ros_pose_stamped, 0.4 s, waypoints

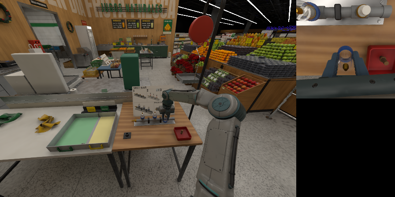R 610 28 123, -1 0 -100, 18 -98 0, 30. Camera 13 152 691, 85 2 -53, 3 -100 0
pose: {position: {x: 0.6105, y: 0.0280, z: 0.1225}, orientation: {x: -0.996, y: -0.090, z: 0.003, w: 0.000}}
gripper: {position: 0.0297}

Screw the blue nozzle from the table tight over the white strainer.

pose: {position: {x: 0.6704, y: 0.0097, z: 0.1568}, orientation: {x: -0.996, y: -0.090, z: 0.005, w: 0.000}}
gripper: {position: 0.0000}
